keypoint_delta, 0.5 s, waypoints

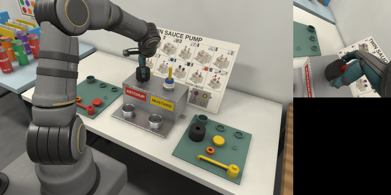R -4 456 787, 1 100 -1, -7 1 100, 62, tips 13 2 105, 20 77 105, 5 76 105. Base. Camera 616, 1 60 80, 100 -2 0

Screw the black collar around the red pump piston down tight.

R502499499568500546426498461t500500500i500500500m500499500 B500500500
